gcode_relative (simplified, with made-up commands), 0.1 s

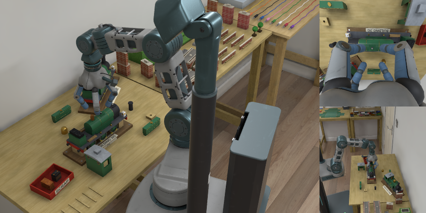R 448 -221 154, 1 0 -100, 86 51 1, 60, tips 0 -40 157, 39 0 157, 0 40 157, -40 0 157. Base. Camera -258 888 1121, 30 -74 -60, -93 -38 -1

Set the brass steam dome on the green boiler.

G91 G1 X18.8 Y4.9 Z-4.2 A-0.1 B0.2 C0.7 S54.7
M100 (index) -1.2 0.0 0.1
